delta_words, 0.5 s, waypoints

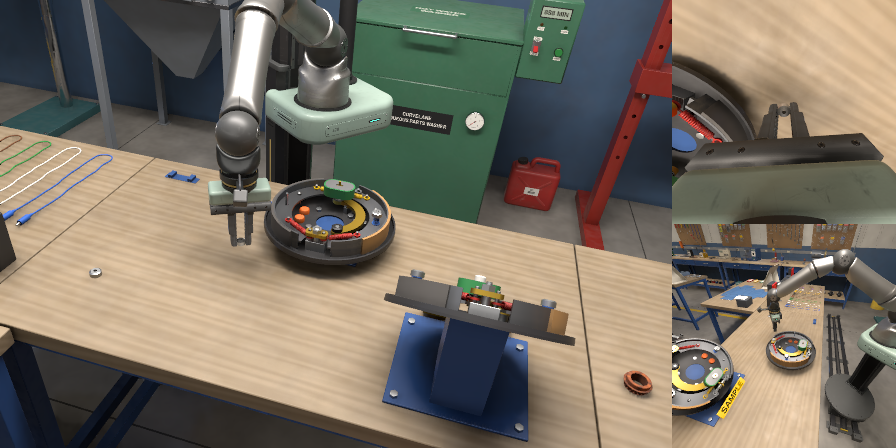R -141 650 892, 0 100 -1, -97 0 -25, 17. Base. Camera 1507, 4 56 83, 100 -7 0

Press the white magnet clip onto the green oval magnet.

R right 67 up 71 away 56 tipaway 0 close 16 B500500500
